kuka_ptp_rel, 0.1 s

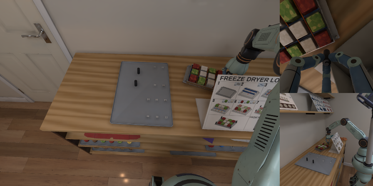R joints 16 44 75 1 57 141, 583 -169 122, 1 0 -100, -93 -37 0, 11, tips 0 -12 145, 12 7 146, -12 7 146. Torso joints 318. Base. Camera 39 222 698, 55 9 -83, 16 -99 0

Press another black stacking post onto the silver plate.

PTP_REL {A1 1.07, A2 1.50, A3 -0.90, A4 -0.05, A5 -0.53, A6 0.94}
GRIP(33.9)
